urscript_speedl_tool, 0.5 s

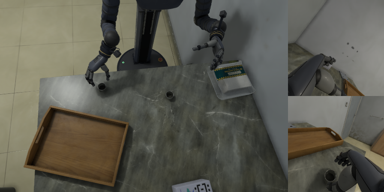R -151 826 402, 12 89 -44, -88 -10 -46, 64, tips 15 7 124, 21 86 126, 4 86 125, -12 87 122, -28 89 109. L 330 635 453, -83 9 -54, -51 23 83, 96, tips 15 12 123, 21 -106 124, 4 -106 125, -13 -107 122, -28 -104 102. Camera 899, 9 93 37, 100 -9 0

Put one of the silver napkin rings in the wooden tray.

speedl(in_tool([-0.008, -0.002, 0.045, 0.00, 0.00, 0.00]), a=5) # right
rq_move(99) # right
set_thumb([0.001, 0.006, -0.001]) # right
set_index([0.000, -0.003, 0.000]) # right
set_middle([0.000, -0.003, 0.000]) # right
set_ring([0.000, -0.006, 0.000]) # right
set_little([0.000, -0.006, 0.000]) # right
speedl(in_tool([0.000, 0.000, 0.000, 0.00, 0.00, 0.00]), a=5) # left
rq_move(0) # left
set_thumb([0.000, 0.000, 0.000]) # left
set_index([0.000, 0.000, 0.000]) # left
set_middle([0.000, 0.000, 0.000]) # left
set_ring([0.000, 0.000, 0.000]) # left
set_little([0.000, 0.000, 0.000]) # left
